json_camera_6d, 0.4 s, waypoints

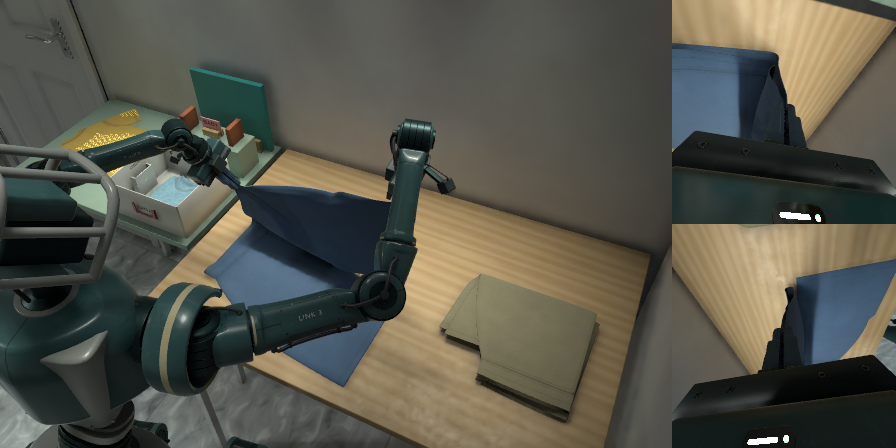R 144 -39 1287, -1 58 81, -45 72 -52, 3. L -261 -103 1552, 51 49 70, 44 -86 28, 3. Base. Camera 1958, -6 -72 -69
{"right": {"position": [0.144, -0.039, 1.287], "rotation": [0.892, 0.374, -0.254, -0.452, 0.722, -0.523], "gripper": 0.003}, "left": {"position": [-0.261, -0.103, 1.552], "rotation": [-0.739, -0.163, 0.654, 0.436, -0.856, 0.280], "gripper": 0.003}, "base": [0.000, 0.000, 0.000]}

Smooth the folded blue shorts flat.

{"right": {"position": [0.155, -0.078, 1.287], "rotation": [0.890, 0.369, -0.267, -0.455, 0.701, -0.549], "gripper": 0.001}, "left": {"position": [-0.252, -0.125, 1.552], "rotation": [-0.743, -0.175, 0.646, 0.446, -0.849, 0.283], "gripper": 0.001}, "base": [0.000, 0.000, 0.000]}
